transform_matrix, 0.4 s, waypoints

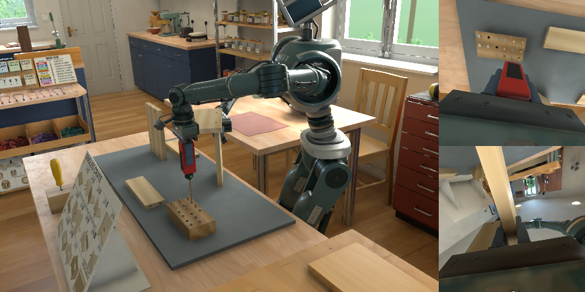R 376 25 192, 1 100 -1, -100 1 1, 18. L 471 344 228, 0 0 -100, 41 -91 -1, 42. Base. Camera 332 1534 737, 3 -93 -37, -100 -1 -5
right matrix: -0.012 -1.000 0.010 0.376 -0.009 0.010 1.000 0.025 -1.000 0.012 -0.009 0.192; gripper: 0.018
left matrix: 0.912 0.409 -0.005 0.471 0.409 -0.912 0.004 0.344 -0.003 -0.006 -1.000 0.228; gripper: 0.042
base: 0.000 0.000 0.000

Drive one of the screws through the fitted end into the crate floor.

right matrix: -0.011 -1.000 0.008 0.376 -0.021 0.008 1.000 0.026 -1.000 0.011 -0.022 0.190; gripper: 0.000
left matrix: 0.912 0.410 0.001 0.470 0.410 -0.912 0.004 0.345 0.003 -0.003 -1.000 0.226; gripper: 0.032
